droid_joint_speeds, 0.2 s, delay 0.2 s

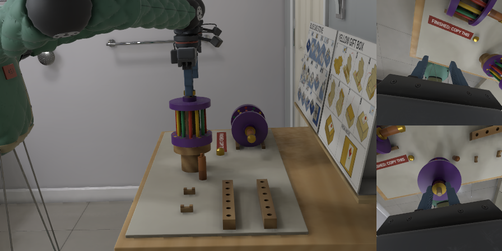R joints 112 48 -106 116 -77 84 -109, 690 -187 240, 0 0 -100, -10 -100 0, 32. L joints 101 41 -93 110 -82 91 -111, 720 111 240, 0 0 -100, 0 -100 0, 53. Torso joints 614. Camera 646 -1591 509, 2 97 -26, 100 -4 -5

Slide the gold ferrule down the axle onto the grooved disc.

[0.00, 0.00, 0.00, 0.00, 0.00, 0.00, 0.00, 0.80, 0.00, 0.00, 0.00, 0.00, 0.00, 0.00, 0.00, 0.52, 0.000]
